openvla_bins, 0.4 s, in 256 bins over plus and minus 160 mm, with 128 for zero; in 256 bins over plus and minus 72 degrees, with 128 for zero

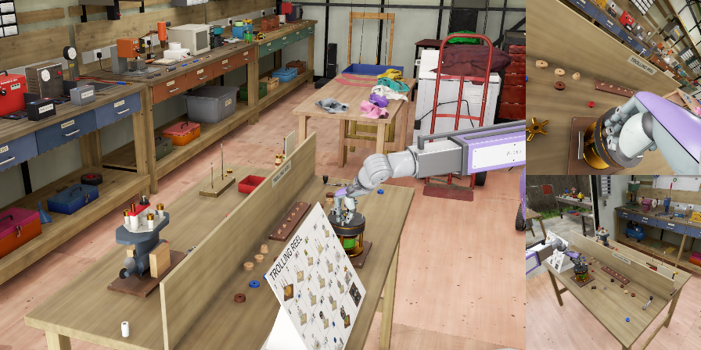R 250 137 1763, 0 93 36, -56 -30 77, 7, tips 8 37 120, 24 59 122, 6 59 121, -8 28 68, -17 30 59. Base. Camera 907, 0 -93 -36

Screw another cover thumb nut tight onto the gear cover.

128 128 127 128 205 158 0 129 128 129 128 125 128 128 130 129 128 128 127 129 128 127 128 128 128
